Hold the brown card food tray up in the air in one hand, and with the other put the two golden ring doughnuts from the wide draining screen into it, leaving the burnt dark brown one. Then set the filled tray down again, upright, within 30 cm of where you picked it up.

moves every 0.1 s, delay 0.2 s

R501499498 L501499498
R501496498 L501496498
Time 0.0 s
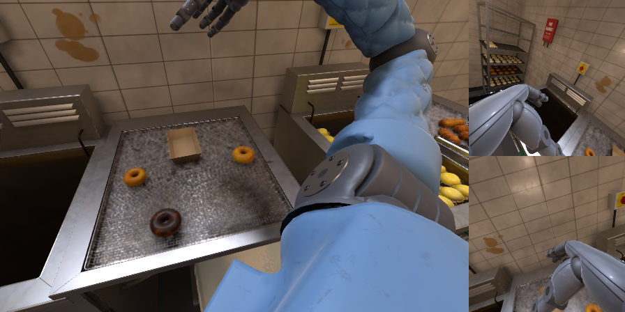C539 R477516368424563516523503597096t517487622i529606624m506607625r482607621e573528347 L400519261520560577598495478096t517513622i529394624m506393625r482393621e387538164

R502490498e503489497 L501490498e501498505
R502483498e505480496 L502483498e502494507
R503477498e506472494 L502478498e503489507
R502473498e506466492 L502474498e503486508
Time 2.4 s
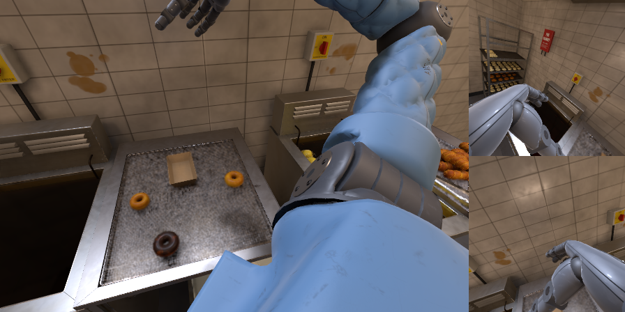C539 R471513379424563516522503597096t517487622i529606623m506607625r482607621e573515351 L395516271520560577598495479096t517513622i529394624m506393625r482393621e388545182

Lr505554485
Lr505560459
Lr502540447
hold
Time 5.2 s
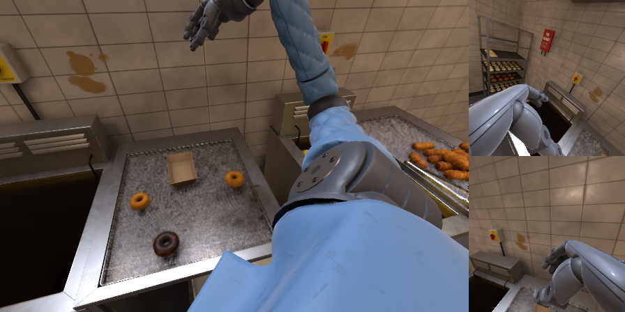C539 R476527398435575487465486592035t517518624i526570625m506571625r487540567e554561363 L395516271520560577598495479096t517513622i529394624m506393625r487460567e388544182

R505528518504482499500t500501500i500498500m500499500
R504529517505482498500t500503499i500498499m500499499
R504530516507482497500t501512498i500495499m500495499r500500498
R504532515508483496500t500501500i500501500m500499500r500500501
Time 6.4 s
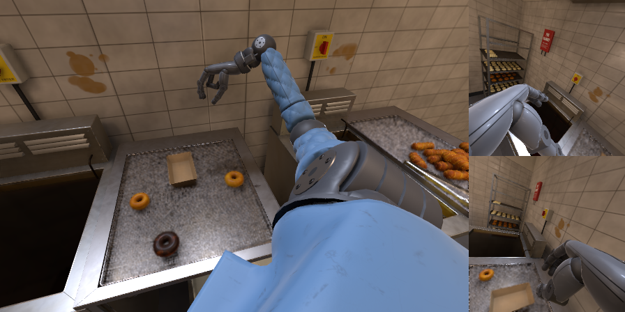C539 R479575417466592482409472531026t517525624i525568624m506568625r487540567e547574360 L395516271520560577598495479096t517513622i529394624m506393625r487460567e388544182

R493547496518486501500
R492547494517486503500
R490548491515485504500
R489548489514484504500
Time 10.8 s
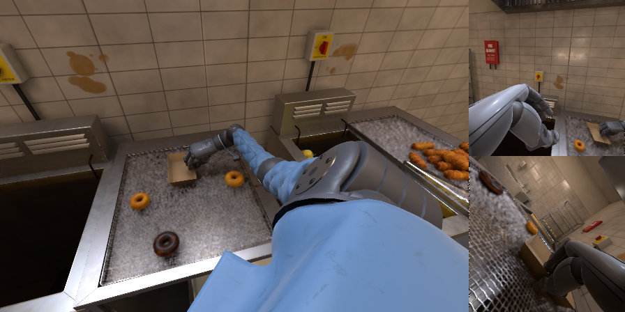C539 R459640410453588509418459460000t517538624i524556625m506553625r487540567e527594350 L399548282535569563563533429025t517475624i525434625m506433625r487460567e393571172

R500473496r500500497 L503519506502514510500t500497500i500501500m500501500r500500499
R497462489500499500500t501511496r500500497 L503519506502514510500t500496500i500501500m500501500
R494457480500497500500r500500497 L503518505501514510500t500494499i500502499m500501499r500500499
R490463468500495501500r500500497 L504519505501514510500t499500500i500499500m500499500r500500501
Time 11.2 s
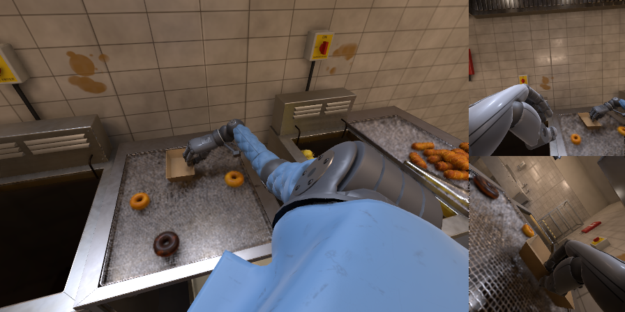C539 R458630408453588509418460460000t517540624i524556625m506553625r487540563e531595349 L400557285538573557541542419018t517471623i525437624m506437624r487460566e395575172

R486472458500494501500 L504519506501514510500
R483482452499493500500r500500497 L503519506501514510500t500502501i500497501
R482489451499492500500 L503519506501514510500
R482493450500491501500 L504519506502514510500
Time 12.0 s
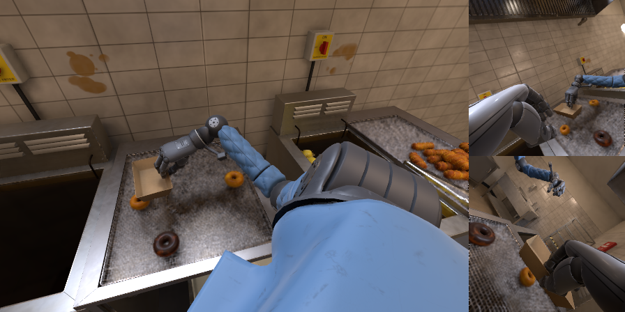C539 R444616370452588499428460443000t517540624i524556625m506553625r487541558e535606338 L403575291536583543490550414018t517470624i525436625m506436624r487460566e397580182

R482499450499491501500 L505523507501514511500
R482499450500492500500 L505524508501513510500
R482499450500492500500 L506525509501513510500
R483500450500493500500 L507524508501513509500
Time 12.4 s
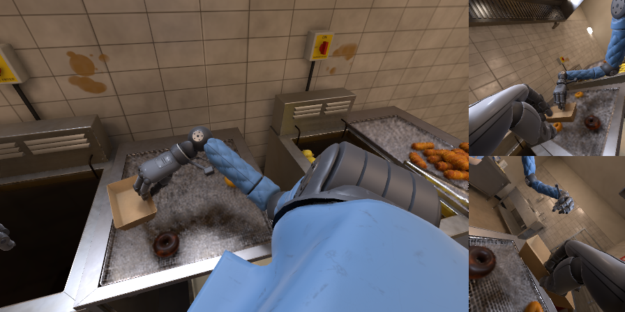C539 R436617348452588492436459435000t517540624i524556625m506553625r487542557e532610333 L405586295532587538465547419018t517470624i525436625m506436624r487460566e399582190

R483500452500494501500 L506522507501511508500
R486500459500495501500 L505518506501508506500
R490499468500496500500 L505514504501506505500
R495499482 L503507502
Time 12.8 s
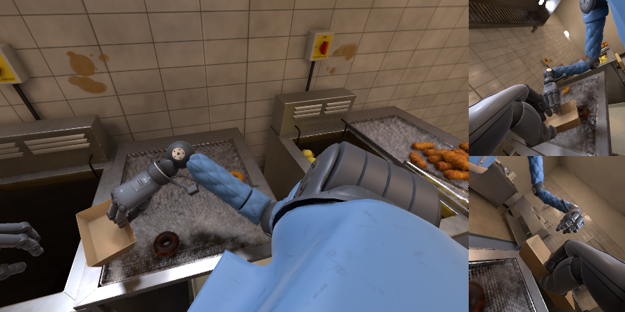C539 R429617328453587488443459429000t517540624i524556625m506553625r487542557e528613328 L407596298527590534447543427018t517470624i525436625m506436624r487460566e401584197

hold
hold
hold
hold
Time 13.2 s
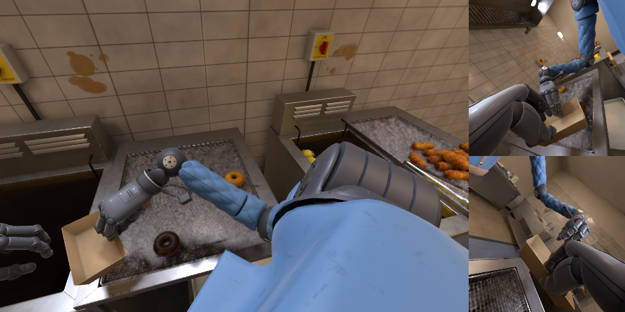C539 R428617324453588487444459428000t517540624i524556625m506553625r487542557e527614327 L408598299526591534444542429018t517470624i525436625m506436624r487460566e402584198

hold
L501497498
R501499499
L501497498
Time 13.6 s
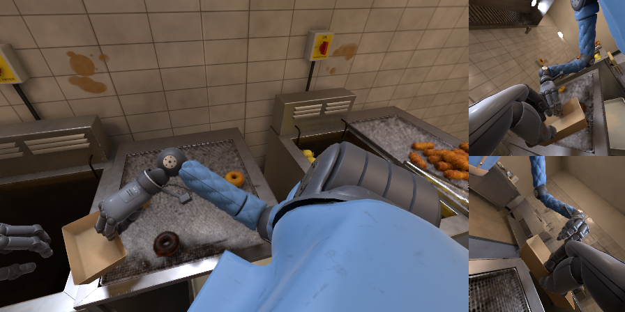C539 R428617324453588487444459428000t517540624i524556625m506553625r487542557e527614327 L408598299526591534444542429018t517470624i525436625m506436624r487460566e401584198

hold
hold
L500507506499503500500
L500516513499507500500
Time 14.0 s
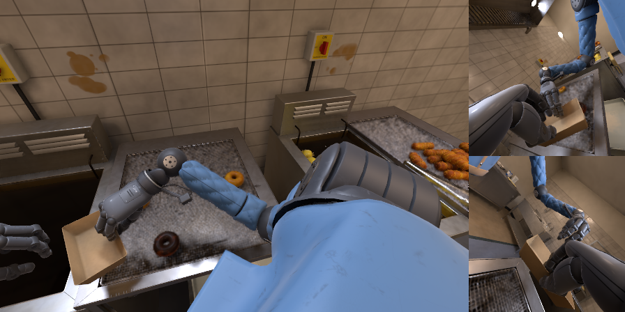C539 R428617324453588487444459428000t517540624i524556625m506553625r487542557e527614327 L408598299526591534444542429018t517470624i525436625m506436624r487460566e401584198

L501521517498509501500
L502523516498510501500
R501499499 L505524513498510501500
L507524510498508501500
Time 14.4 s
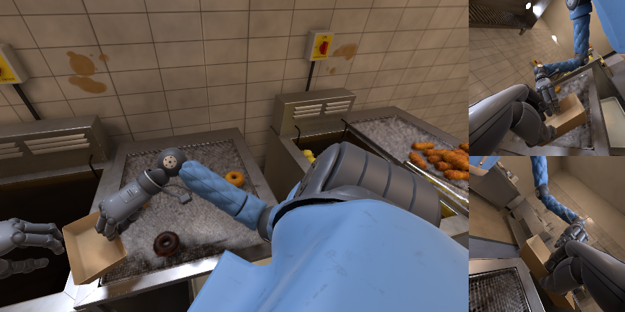C539 R428618324453588487444459428000t517540624i524556625m506553625r487542557e527614327 L408607305530591528436541435018t517470624i525436625m506436624r487460566e405582210

L506521508499505501500
L505517505
L504510501
hold
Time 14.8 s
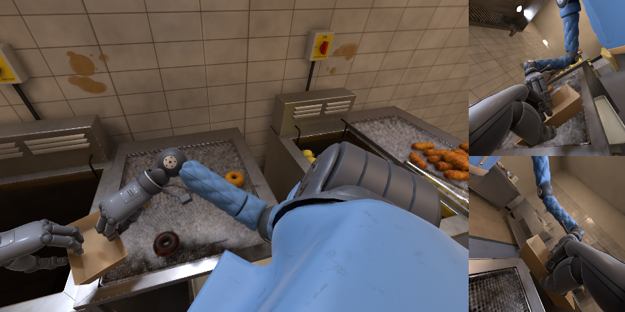C539 R428618324453588487444459428000t517540624i524556625m506553625r487542557e527614326 L410616309531592524430539440018t517470624i525436625m506436624r487460566e409581218

hold
Lt500496500i500503500m500502500
Lt500494500i500505500m500504500
hold
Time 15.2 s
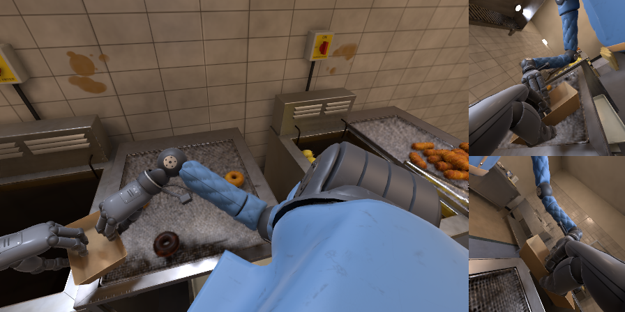C539 R428618324453588487444459428000t517540624i524556625m506553625r487542557e527614326 L410617309531592524430539440017t517470624i525436625m506436624r487460566e409581218

Lt500495500i500505500m500504500
Lt500495500i500505500m500504500
Rt501510497i500494498m500495498r500501500 Lt500495500i500505500m500504500
Lt500497500i499506500m500504500
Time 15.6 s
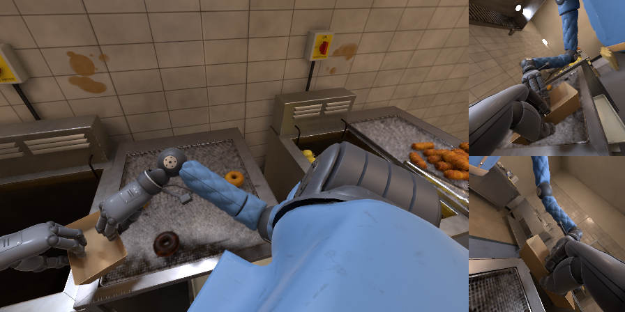C539 R428618324453588487444459428000t517540624i524556625m506553625r487542557e527614326 L410617309531592524430539440005t517463624i524442625m506441624r487460566e409581218

L501498499t500501500m500504501
Li500501499m500504500
Lt500496499i500503499m500500499
Lt501490498i500503499m500501499r500500499
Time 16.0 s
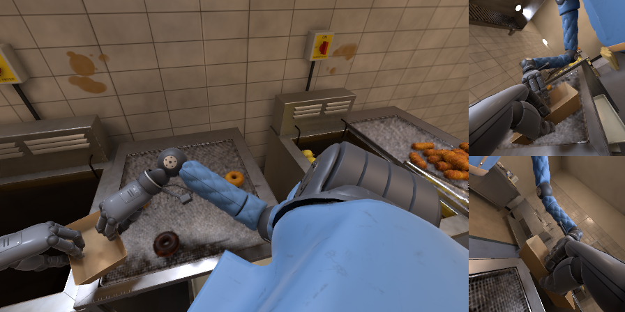C539 R428618324453588487444459428000t517539624i524556625m506553625r486543557e527614326 L410617310531592524430539440001t517464624i524446625m506446625r487460566e409581218

Lt501487496i500506498m500502498r500500497
Lt501487496i499507498m500504498
Lr500500497
Lr500500497
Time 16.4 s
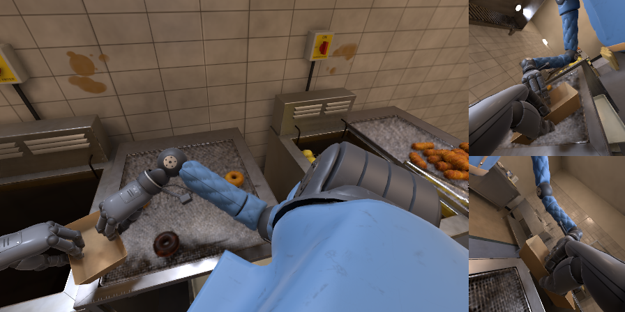C539 R428618324453588487444459428000t517539624i524556625m506553625r486543557e527614326 L410617309531592524430539440000t516461624i524446625m506446624r487460564e409581218

Lr500500497
Lt502488496r500500497
Rt501508497i500496498m500497498
Rt500503499i500499499m500499499 Lr500499497
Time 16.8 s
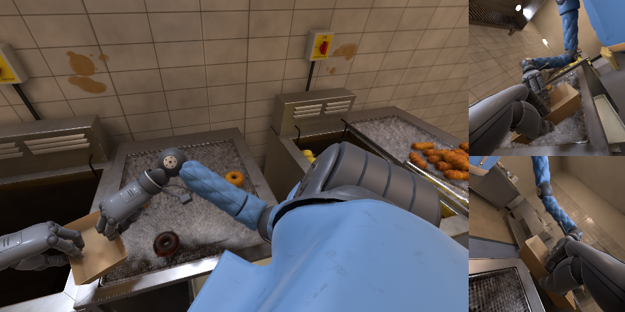C539 R428618324453588487444459428000t517539624i524556625m506553625r486543557e527614326 L410617309531592524430539440000t516461624i524447625m506446624r487460561e409581218

Rt500499500i500501500m500501500
Rt500499500i500501500m500501500
Rt500498500i500502500m500502500 Lr500499499
Rt500498500i500503500m500503500
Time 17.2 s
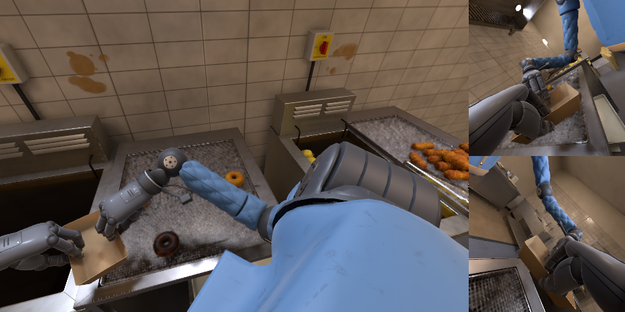C539 R428618324453588487444459428001t517537624i524557624m506554625r486543557e527614326 L410617309531592524430539440000t516461624i524447625m506446624r487459558e409581218

Rt500495500i501506500m500507500r500499501
Ri500504501r500499505
Ri500501501r500499505
Ri500499500r500499505
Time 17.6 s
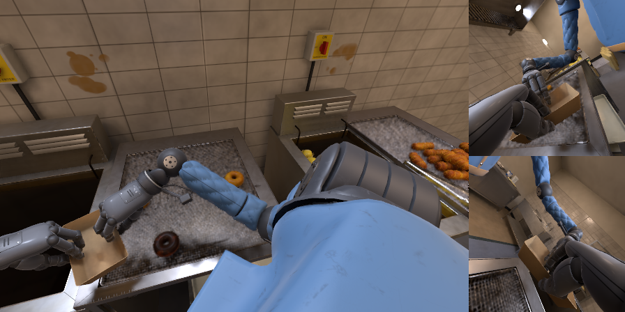C539 R428618324453588487444459428011t517533624i525562625m506559625r487542558e527614326 L410617310531592524430539440000t516461624i524447625m506446624r487458557e409581219

R501497499t500499500i500500499m500502500r500499505
R504491500t500493500i501507500m500507500r500499505e498500500
R508484501i501507500
R511479502
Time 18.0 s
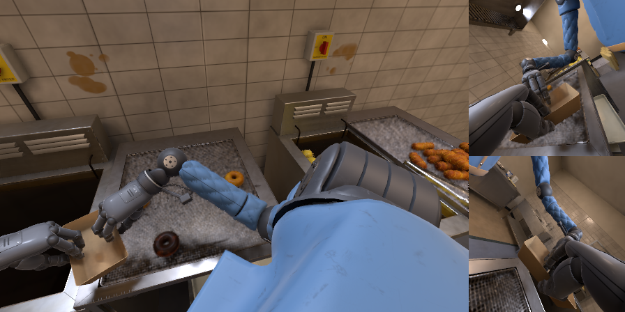C539 R428616324453588487444459428015t516531624i525563624m506563625r487540565e527614326 L410617310531592524430539440000t516461624i524447625m506446624r487458557e409581219

R515476505499501500500t500500499i500500499m500500499
R526479518496506499500t500496500i500505500m500504500
R537485530493513497500t500490500i501510500m500510500 L501499498500499500500i499507497m500503499r500499499
R542492536490519495500t500484500i501515500m500516500e535499498 L503499497501496500500
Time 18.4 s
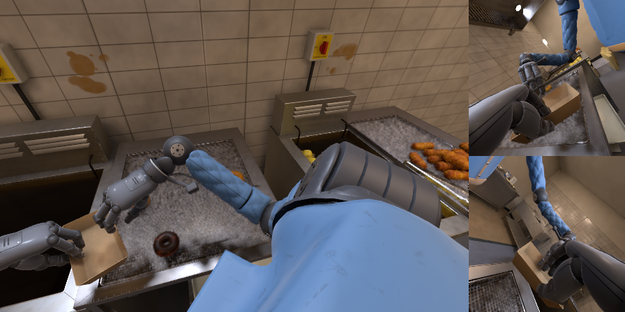C539 R436607329453587487441458431025t517526624i525568624m506567624r487540567e531612330 L410617309531592524430539440000t516461624i524447625m506446624r487458557e409581219

R540496537488523494500t500482500i502517500m500518500e533501492 L505499495501492500500e495511481
R537500535488525494500t500482500i502518500m500518500e529501490 L506500494502490499500e496513478
R534501533488525493500t500482500i502518500m500518500e526501489 L505499495502490499500
R532503532487525493500t501487500i501511501m500514500 L506500495502491499500
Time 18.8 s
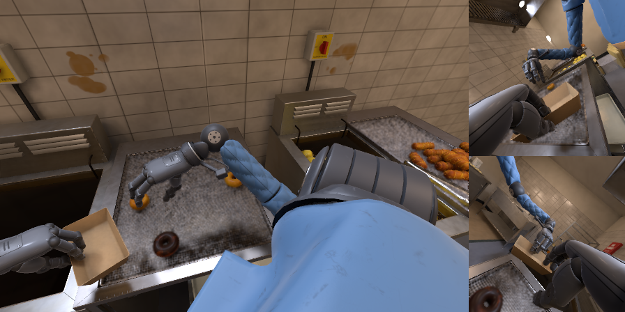C539 R453606345456589487420454462065t516507624i527588625m506588625r487540567e546612327 L412617308529592528437540434000t516461624i524447625m506445624r486457556e408586211

R530504532487525494500t500491499 L505499496502491499500
R529505530488525494500i500503500 L504499496502490499500
R529505529488525493500 L504499496502490499500
R529505529488525493500t500499500e510500493 L504500495501491500500
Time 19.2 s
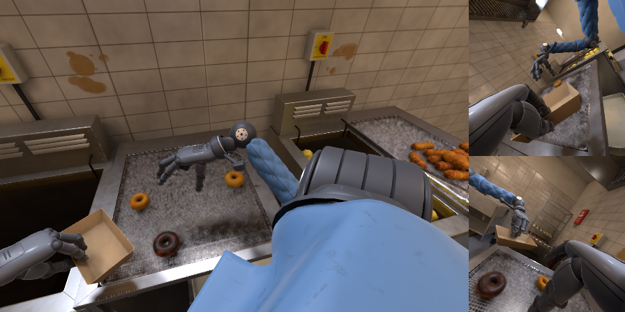C539 R466608359459590485409459504091t517493623i528600625m506602625r487540567e555612322 L413618308525591534447542426000t516461624i524447625m506445624r486457556e408591203

R529506530488525494500e507500494 L504500496501491500500
R530508530488525494500i500501500e506500496 L505500496502490499500
R531509531487525493500 L505499496502490499500
R532511532487525493500 L504499496502491499500
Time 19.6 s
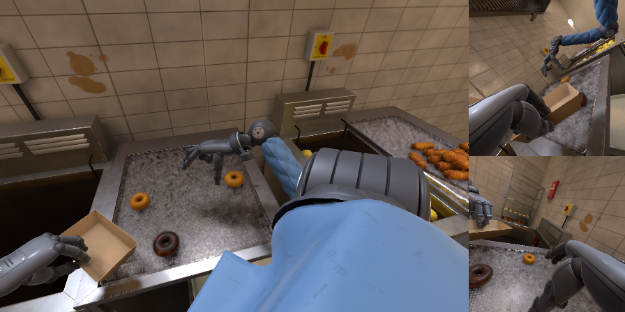C539 R479611373462591483415472544094t516491623i529602625m506602625r487540567e559612319 L415618307521590539459544420000t516461624i524447625m506445624r486457556e408595196

R532514533488525494500 L504499496502491499500
R533519534489524494500 L505501496501490500500
R533522533490521494500 L504500496501490500500
R527523526493515496500 L504499497502491499500
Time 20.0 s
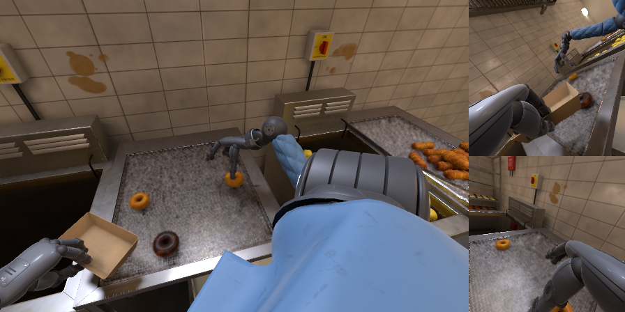C539 R493618388463590479436491576094t517492623i529602625m506602625r487540567e561611320 L416618306515589544471546416000t516461624i524447625m506445624r486457556e410598190

R518520517496509498500 L504499497502491499500
R509511508 L504500496501490499500
R503503501 L505499495501490500500
R500499499501500499500 L505499496502491500500
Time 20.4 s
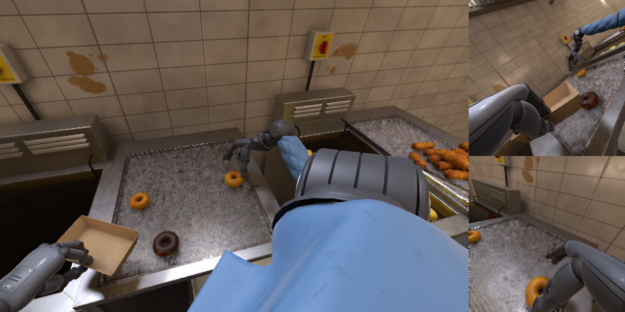C539 R501627396463590477449500586094t517492623i529602625m506602625r487540567e562610321 L418619305510588547484548414000t516461624i524447625m506445624r486457556e413602186

L505500496502491499500
L505500496502490499500
R500498498 L506500496502490500500
L507500496501490500500
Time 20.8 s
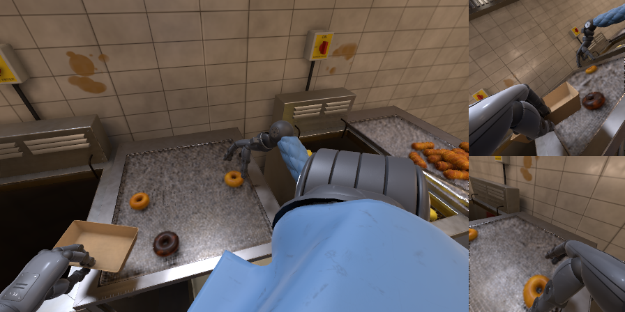C539 R501627397464591478449500586094t517492623i529602625m506602625r487540567e562610321 L420619304504586551497551414000t516461624i524447625m506445624r486457556e420608184

L506499496501491500500
L503499497501495500500
L501499498
hold
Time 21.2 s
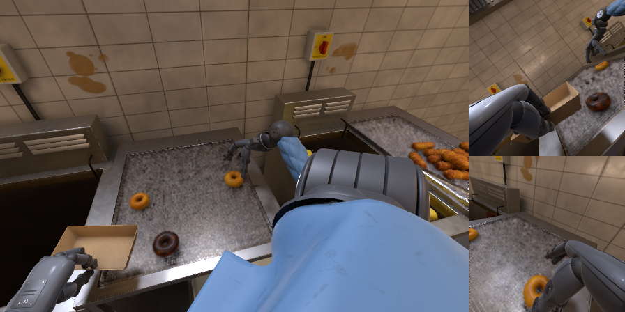C539 R501627396464591478449500586094t517492623i529602625m506602625r487540567e562610321 L421619303498585552508552415000t516461624i524447625m506445624r486457556e428613184

L500499499500500500500
hold
hold
hold
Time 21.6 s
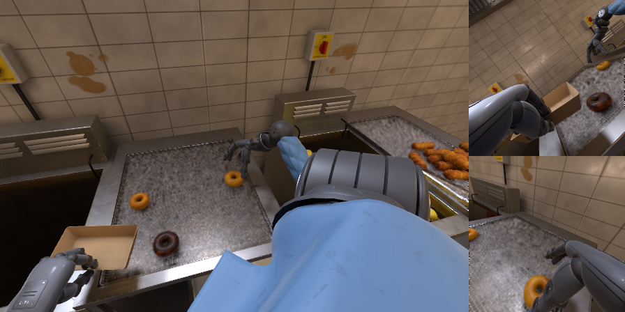C539 R501627396464591478449500586094t517492623i529602625m506602625r487540567e562610321 L421619303498585552508552415000t516461624i524447625m506445624r486457556e428613184

hold
R500497498 L501499498t503488496m500503499
hold
R501498499
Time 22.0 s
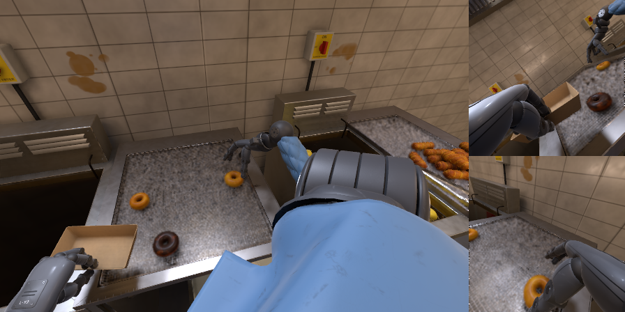C539 R501627396464591478449500586094t517492623i529602625m506602625r487540567e562610321 L421619303498585552508552415000t517461624i524447625m506445624r486457556e428613184

hold
R500504498
R499513496
R499521496
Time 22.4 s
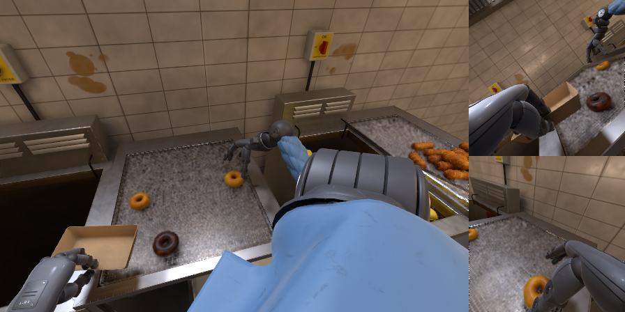C539 R501627396464591478449500586094t517492623i529602625m506602625r487540567e562610320 L421619303498585552508552415000t517461624i524447625m506445625r486457556e428613184

R499524497
R499523498
R500520498
R500513498
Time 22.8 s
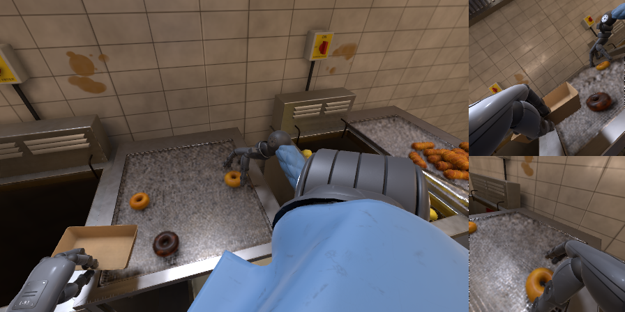C539 R501638396464590478449500586094t517492623i529602625m506602625r487540567e560612317 L421619303498585552508552415000t517461624i524447625m506445625r486457556e428613184

R500505498
hold
Rm500501500
hold
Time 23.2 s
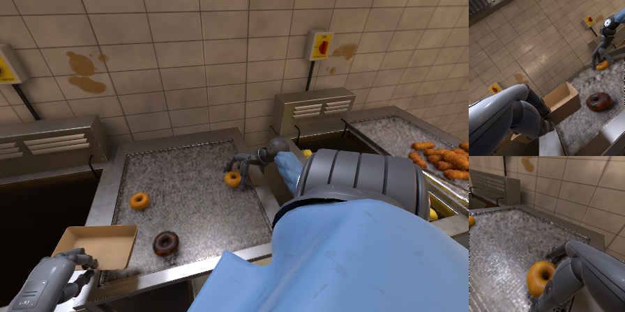C539 R501641395464591478449500586094t517492623i529602625m506602625r487540567e560613316 L421619303498585552508552415000t517461624i524447625m506445625r486457556e428613184

Rt500506500i500495500m500495500
Rt500512500i499490500m500489500
Rt500512500i499490500m500488500
Rt500511500m500488500
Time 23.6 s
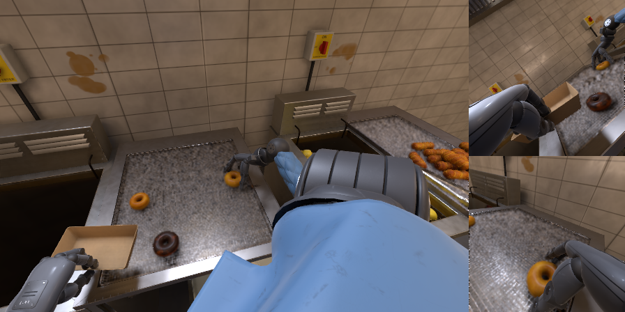C539 R501641395464591478449500586083t517498624i528596626m506598625r487540567e560613316 L421619303498585552508552415000t517461624i524447625m506445625r486457556e428613184

Rt500512500i500494499m500488500
Rt500514500i499491499m500488500
Rt500512500i499491500m500488500
Ri499489500m500489500
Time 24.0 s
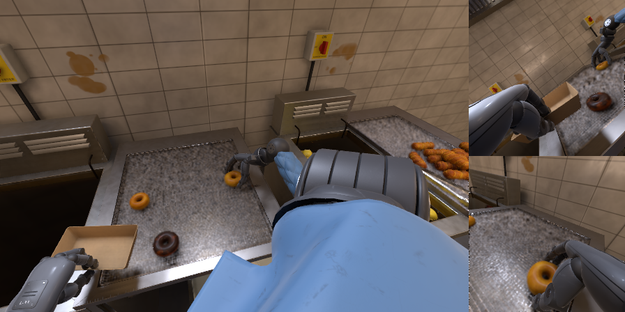C539 R501641395464591478449500586059t517510624i527587625m506585625r487540567e560613316 L421619303498585552508552415000t517461624i524447625m506445625r486457556e428613184

R501499499t500497500i499494500m500494500
Rm500494500
Ri500495500
Rt501500500
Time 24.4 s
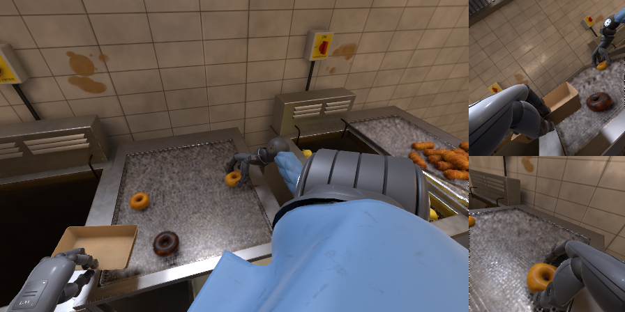C539 R501641395463591478449500586055t516508624i527580625m506579625r487540567e560613316 L421619303498585552508552415000t517461624i524447625m506445625r486457556e428613184

Rt501502500i500499500m500499499r500500499
Rt501503500m500499499
Rt500504500
Rr500500499
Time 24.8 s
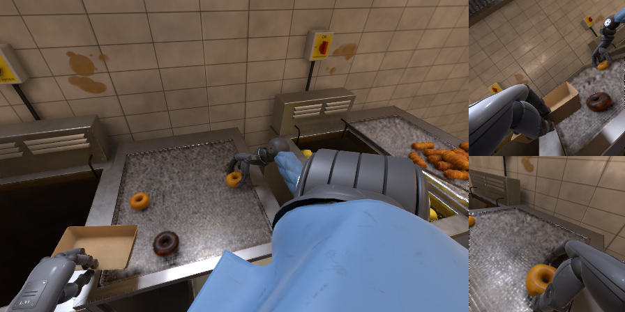C539 R501641395464591478449500586056t517506624i526579625m506578625r487540566e560613316 L421619303498585552508552415000t517461624i524447625m506445625r486457556e428613184

R500492498
R499480498e499499504
R497466496e500497507
R493456492e502495509
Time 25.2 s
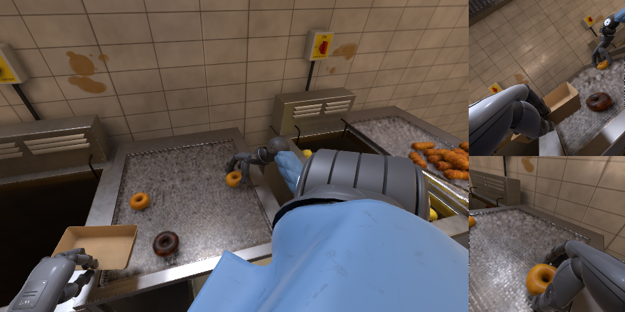C539 R501638395464591478449500586056t517506624i527580625m506579625r487540565e560613316 L422619303498585552508552415000t517461624i524447625m506445625r486457556e428613184

R488453485500498500500e502494510
R483456478500496500500
R477462473500495501500
R473468469500494501500
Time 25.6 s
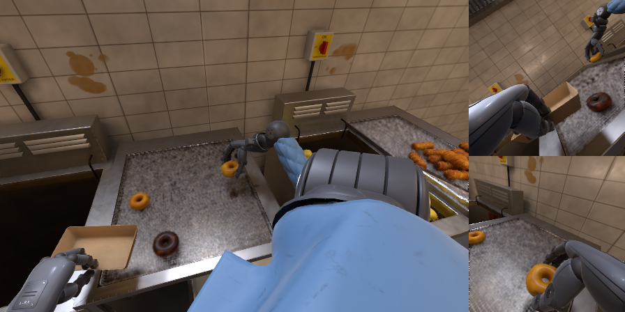C539 R495620389464591478447500585056t517506624i527580625m506579625r487540565e561611320 L421619303498585552508552415000t517461624i524447625m506445625r486457556e428613183

R470473465499493500500
R468478463499493500500
R467482463500492501500
R467485462500492501500
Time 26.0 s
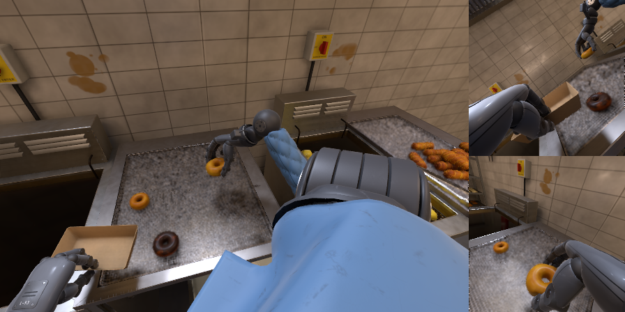C539 R483609375467591474439500579056t517506624i527580625m506579625r487540565e558611323 L421619303498585552508552415000t517461624i524447625m506445625r486457556e428613184

R467487461499492501500
R467490461499492500500e479504506
R466492461500492500500
R465493460500492501500
